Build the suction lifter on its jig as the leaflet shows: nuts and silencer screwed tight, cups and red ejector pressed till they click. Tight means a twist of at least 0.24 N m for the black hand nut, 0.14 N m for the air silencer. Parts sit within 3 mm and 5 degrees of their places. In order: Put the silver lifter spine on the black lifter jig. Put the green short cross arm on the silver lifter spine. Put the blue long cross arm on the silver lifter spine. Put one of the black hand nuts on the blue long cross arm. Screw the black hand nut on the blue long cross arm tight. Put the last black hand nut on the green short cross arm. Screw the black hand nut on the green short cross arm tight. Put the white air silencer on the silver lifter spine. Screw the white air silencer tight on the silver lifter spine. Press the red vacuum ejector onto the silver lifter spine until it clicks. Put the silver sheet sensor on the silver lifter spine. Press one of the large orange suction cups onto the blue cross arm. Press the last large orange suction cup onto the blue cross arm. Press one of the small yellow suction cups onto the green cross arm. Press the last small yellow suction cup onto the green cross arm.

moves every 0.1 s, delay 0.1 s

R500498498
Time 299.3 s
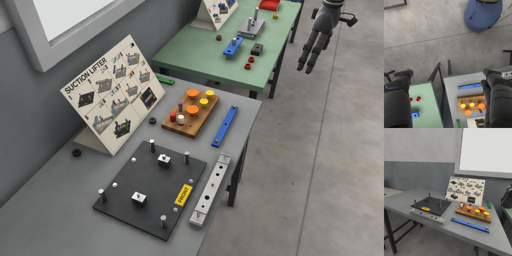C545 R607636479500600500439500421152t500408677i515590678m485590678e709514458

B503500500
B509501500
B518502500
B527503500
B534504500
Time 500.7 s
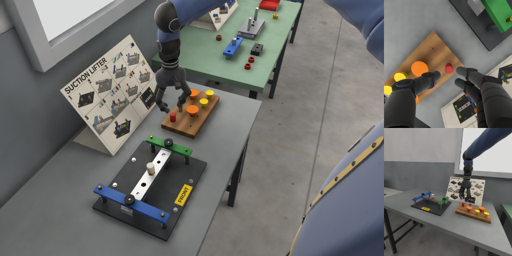C545 R479686470500600501405501468033t500472677i515527678m485527678e574555498

R501504497
R500501498
hold
hold
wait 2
R500508498t500504500i500496500m500496500e497506500
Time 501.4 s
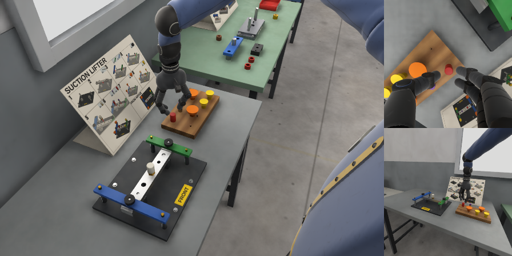C545 R479688470500600501405500468033t500472677i515527678m485527678e573557498

R500516497t500505499i500496499m500496499e495510500
R500520497t500503500i500497500m500497500e496513501
R499518498500500501500t500506498i500496499m500496499e498514502
R500515499t500511497i500492498m500492498e497512501
R501510499t500499500i500500501m500500501
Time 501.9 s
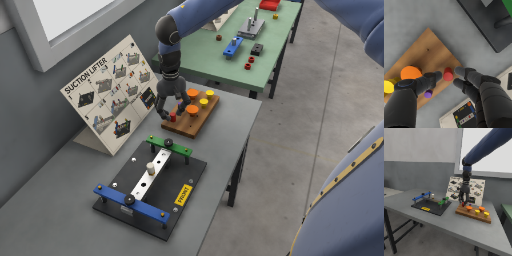C545 R479697470500600501405500468024t500477676i515523678m485523678e571561498

Rt500495502i500502501m500502501
R500501498t500493502m500504501
Rt500497501
Rt500505500i500495500m500495500
Rt500505500i500495500m500495500
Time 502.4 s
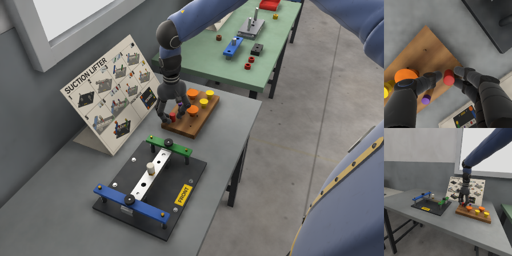C545 R479700470499600501405500468025t500475677i515522678m485523678e571563498

Rt500505500i500495500m500495500
Rt500505500i500496500m500495500
Rt500508497i500495498m500494498
Rt500514494i500491496m500490496
Rm500489495
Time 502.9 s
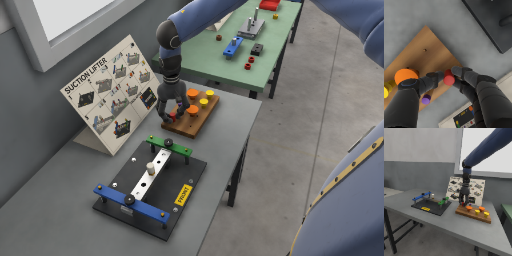C545 R479700470499600501405500468014t500481677i515516678m485518679e571563498

Rt500513495i500491497m500488495
Rt500511496i500492498m500489496
Ri500493498
hold
R500498499
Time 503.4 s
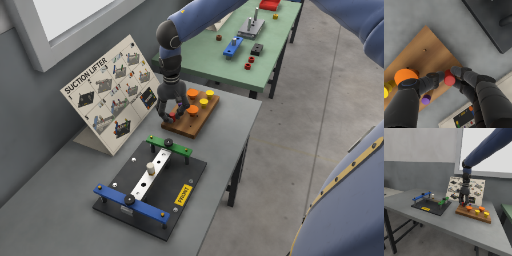C545 R479700470499600501405500468012t500482676i515515677m485518678e571563498

R500495499
R500490499t500510496i500494498m500490497
R500485499
R500482499
R500485498
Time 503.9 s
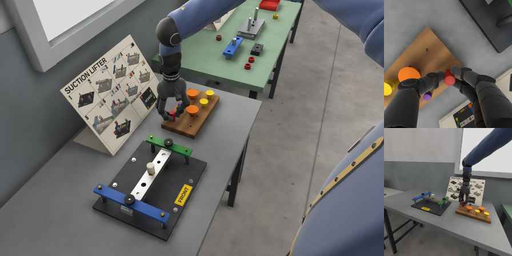C545 R479697470499600501405500468012t500482676i515515677m485518678e572561498

R500492498
hold
hold
hold
R501492498
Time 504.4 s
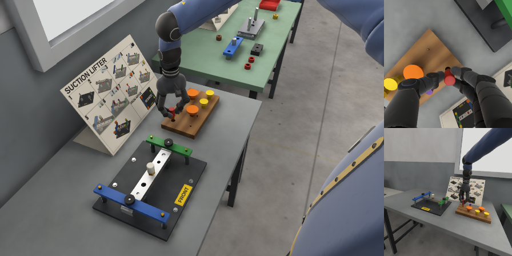C545 R479693470499600501405500468012t500482676i515515677m485518678e573560498

R500484497t500509497i500495498
R498475489e499488497
R496470479e495484494
R493470465500501500500e490485492
R490475452e482488489
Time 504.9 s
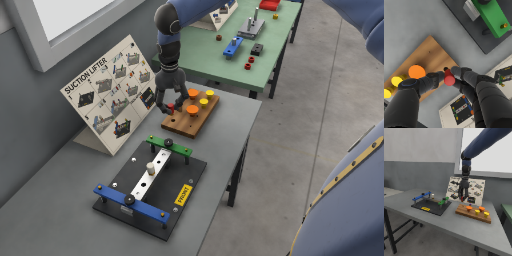C545 R478684465499600501405499468012t500482676i515515677m485517678e573554497

R488479445500500500500t500511496i500494498m500490496e476489486
R488484442500500500500t500509497i500495499m500491497e473494485
R488486441499501501500e471496483
R488486441i500495498m500490496e470496481
R488486441m500491496e469495479
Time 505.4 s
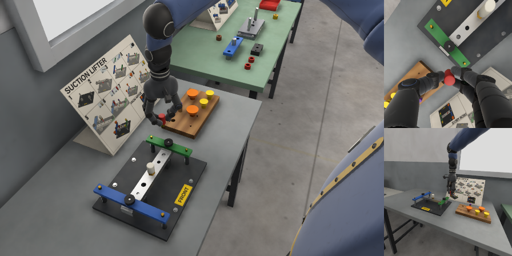C545 R472673436497600501405498469012t500482676i515515678m485517678e559547488

R488486441500500501500e468496477
R488486440500501501500t500508497i500496499m500492497e468496476
R488488440499501501500e468497474
R488495442t500509497m500491497e467501473
R489504447500500501500t500510496i500494498m500490497e468508475
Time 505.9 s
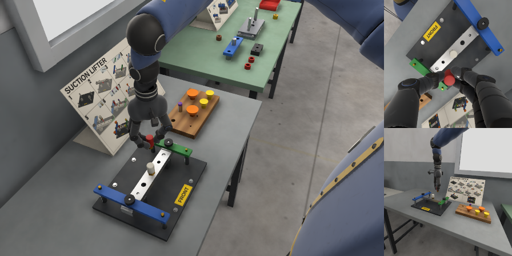C545 R465667403496600501405496470012t500482676i515515678m485517678e541544474

R491515457t500511496e472515480
R495525470499501501500t500510496m500490496e478520485
R498527484t500509496i500495498m500491496
R500524495m500490496
R501517499t500511496i500494498m500489496
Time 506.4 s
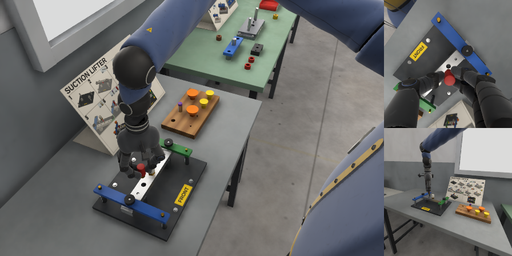C545 R461676383495600501404495471012t500482676i515515678m485518678e526550463

R500509499t500508497i500496498m500491497
R500504498t500509497i500495498
R500501498
Rm500490496
hold
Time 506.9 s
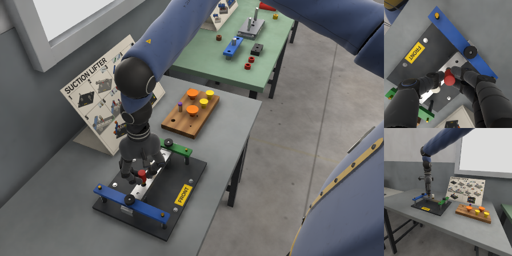C545 R461682383495600500404495471012t500482676i515515677m485518678e525555463

R501500499
hold
hold
hold
R499499498500500499500
R499500498500500498500
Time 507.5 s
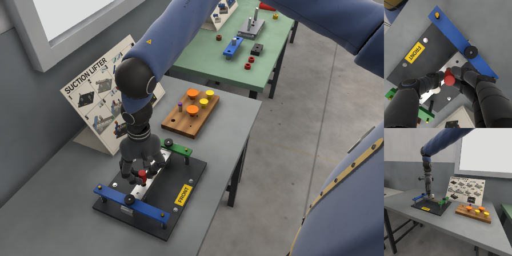C545 R461682383494600500404495471012t500482676i515515677m485517678e525555463

R499503499500500498500
R500505499
R500506499
R501507498
R501508498
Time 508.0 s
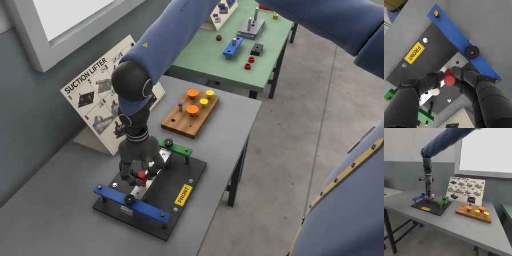C545 R461684383497600500404497471012t500482676i515515677m485517678e524557462

R500509498
R500510499e497506498
R500509499
R500505498t500510496
R501504499t500512495i500494498m500489496
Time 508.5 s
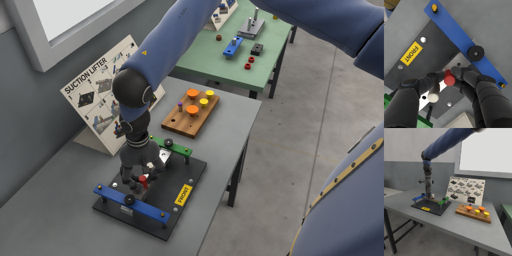C545 R460689383497600500404497471011t500482676i515515677m485517677e523560462

Rt500514494i500492497m500486495
Rt500515494i500490497m500485495
Rt500516493i500489496m500484494
R500501499
R500499499
R500497499
R500496499
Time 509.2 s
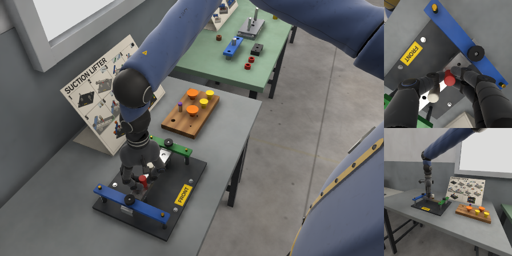C545 R461689383497600500404497471011t500483676i515515677m485517677e523560462

R501496498
hold
R500496499
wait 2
R500497498t500510497i500494498m500490497
R500498498t500502500i500499500m500498500
Rt500499500i500501500m500501500
Rt500498500i500503500m500502500
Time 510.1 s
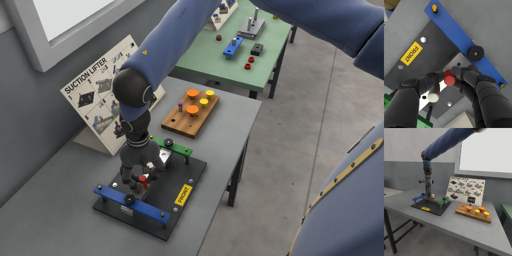C545 R461689383497600500404497471012t500482676i515515677m485518678e523560462

Rt500497499i500504499m500503499
Rt500497499m500503499
R501500499
Ri500503500
Rt500499501i500503501m500501501
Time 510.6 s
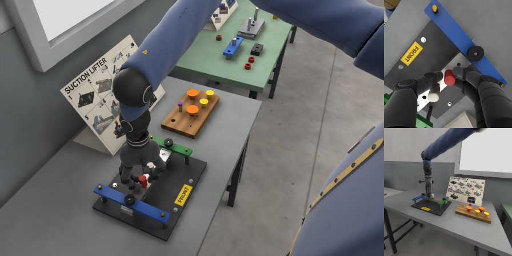C545 R461689383497600500404497471021t500477676i515519677m485522677e523560462

Rt500499501
Rt500499501i500502501
Rt500499500
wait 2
R500492498
R500484499
R501473501
R504463504500499500500t500498500i500502500m500502500e511475503
